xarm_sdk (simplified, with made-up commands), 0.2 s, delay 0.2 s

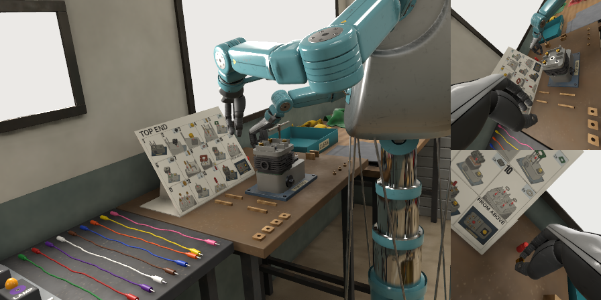R 501 -212 75, 0 0 -100, 98 -22 0, 2, tips 15 34 124, 16 57 125, 7 44 63. L 391 269 276, 0 0 -100, -57 82 0, 18, tips 15 -30 124, 21 -63 126, 4 -63 126. Base. Camera 7 1194 498, 40 -88 -26, -92 -39 -10
right.set_servo_cartesian([501.3, -212.4, 75.2, -179.9, 0.1, 77.5])
right.set_gripper_position(14)
right.move_thumb(15.3, 33.9, 124.2)
right.move_index(16.4, 56.9, 125.4)
right.move_middle(6.5, 44.1, 63.3)
left.set_servo_cartesian([390.5, 269.2, 275.9, 179.9, 0.0, -145.2])
left.set_gripper_position(161)
left.move_thumb(15.0, -30.0, 124.2)
left.move_index(20.8, -62.9, 125.7)
left.move_middle(3.7, -63.5, 125.5)
base.move(0.0, 0.0, 0.0)

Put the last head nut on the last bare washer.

right.set_servo_cartesian([500.5, -210.8, 170.9, -179.9, 0.0, 77.0])
right.set_gripper_position(4)
right.move_thumb(16.2, 44.7, 120.5)
right.move_index(17.9, 46.4, 121.8)
right.move_middle(6.5, 44.0, 63.0)
left.set_gripper_position(164)
left.move_thumb(15.0, -30.1, 124.2)
left.move_index(20.8, -63.1, 125.7)
left.move_middle(3.7, -64.4, 125.6)
base.move(0.1, -0.1, 0.0)
